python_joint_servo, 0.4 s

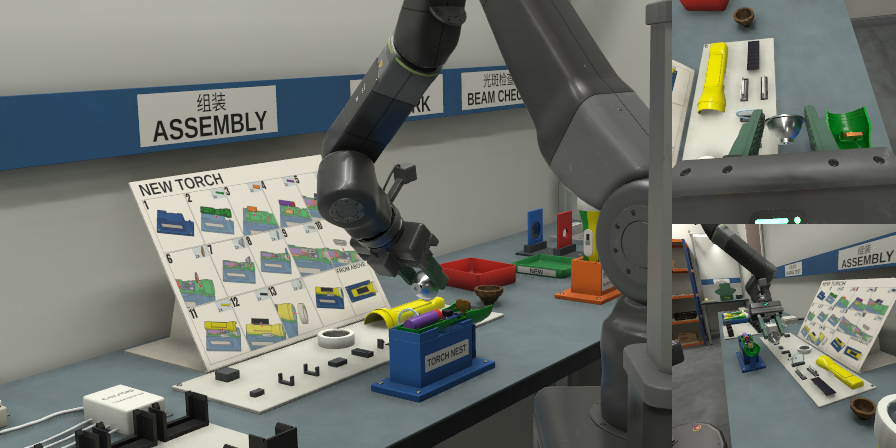R joints -43 48 84 118 -56 118, 532 254 916, 61 -43 -66, -57 -82 0, 45. Torso joints 478. Base. Camera -919 222 1240, 98 11 -16, 10 -99 -4
arm.servo_j([-0.743, 0.833, 1.466, 2.059, -0.974, 2.066])
arm.gripper.move(0.045)
torso.move(0.478)
base.move(0.000, 0.000, 0.000)

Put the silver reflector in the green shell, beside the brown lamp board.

arm.servo_j([-0.699, 0.719, 1.657, 1.979, -0.917, 2.140])
arm.gripper.move(0.039)
